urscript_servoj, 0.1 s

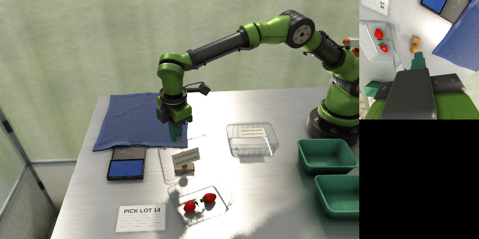R joints 31 48 0 56 -27 91 -46, 480 -283 136, 0 0 -100, -20 -98 0, 0. Camera 879 144 684, -54 -55 -64, -69 72 -4
servoj([0.5363, 0.8440, 0.0077, 0.9701, -0.4765, 1.5856, -0.7986])
rq_move(255)

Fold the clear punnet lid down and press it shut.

servoj([0.5365, 0.8420, 0.0081, 0.9718, -0.4762, 1.5850, -0.7987])
rq_move(254)
